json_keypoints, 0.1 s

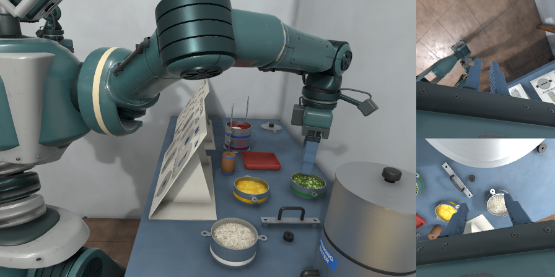R 74 -614 263, 2 1 -100, -99 12 -1, 65. L 450 231 321, 0 0 -100, 80 -59 -1, 18. Base. Camera -495 -500 521, 91 16 -38, 19 -98 5
{"right": {"points": [72.5, -614.6, 383.3, 116.4, -618.8, 263.9, 32.3, -608.8, 262.7]}, "left": {"points": [450.7, 230.7, 440.6, 465.3, 219.9, 320.5, 434.9, 242.4, 320.8]}, "base": [0.0, 0.0, 0.000]}

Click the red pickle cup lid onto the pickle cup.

{"right": {"points": [73.8, -614.2, 383.5, 117.5, -618.5, 264.0, 33.3, -608.4, 263.0]}, "left": {"points": [451.9, 231.2, 439.9, 466.4, 220.4, 319.8, 436.0, 242.8, 320.0]}, "base": [-43.1, 1.1, -0.022]}
